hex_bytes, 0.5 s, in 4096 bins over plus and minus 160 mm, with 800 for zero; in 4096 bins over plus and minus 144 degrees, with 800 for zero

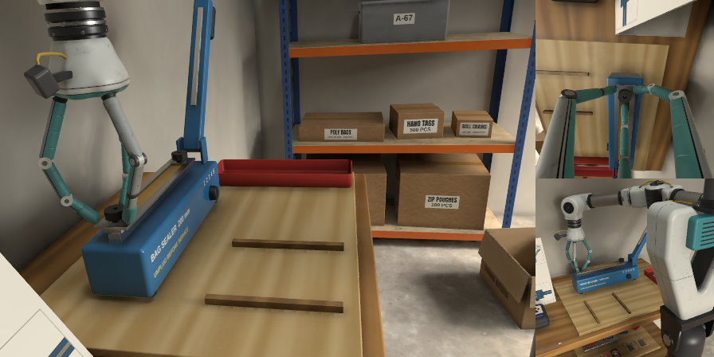R -202 219 482, 0 100 0, -80 0 60, 37, tips 0 -25 199, 22 13 199, -21 12 199. Base. Camera 349, -2 36 93, 100 6 0

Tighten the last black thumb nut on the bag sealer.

800800800800800800DCC8008558037AE7D27FF8447DC7FF800800800
